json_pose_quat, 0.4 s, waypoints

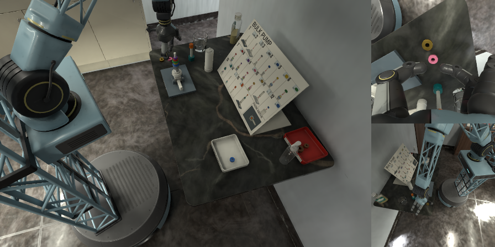R 622 322 787, 0 0 -100, 72 69 -1, 29, tips 0 -27 158, 30 125 157, 0 25 160, -30 125 157. Camera 202 -561 1551, 27 48 -83, 84 -54 -4
{"arm": {"position": [0.622, 0.322, 0.787], "rotation": [0.001, -0.393, -0.920, 0.003], "gripper": 0.029, "thumb": [0.000, -0.027, 0.158], "index": [0.030, 0.125, 0.157], "middle": [0.000, 0.025, 0.160], "ring": [-0.030, 0.125, 0.157]}}

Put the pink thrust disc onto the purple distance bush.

{"arm": {"position": [0.623, 0.322, 0.753], "ring": [-0.030, 0.124, 0.157]}}
